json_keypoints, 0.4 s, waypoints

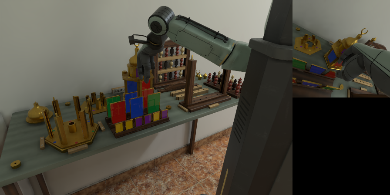R 266 387 170, 1 2 -100, 92 40 1, 27, tips 19 33 149, 30 79 150, 8 80 150, -13 49 79. Base. Camera -457 284 423, 89 12 -43, 13 -99 -1
{"arm": {"points": [265.3, 384.5, 289.8, 244.3, 377.2, 169.5, 287.6, 396.1, 170.1], "thumb": [19.2, 32.9, 148.8], "index": [30.3, 79.0, 150.2], "middle": [7.9, 79.6, 149.8], "ring": [-13.5, 48.7, 79.4]}, "base": [0.0, 0.0, 0.000]}

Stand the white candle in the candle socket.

{"arm": {"points": [366.8, 288.8, 278.2, 345.8, 282.5, 157.8, 391.7, 296.0, 158.6], "thumb": [19.3, 32.5, 148.9], "index": [30.3, 79.2, 150.3], "middle": [7.7, 80.0, 149.6], "ring": [-13.4, 48.7, 79.5]}, "base": [-0.1, 0.0, 0.000]}
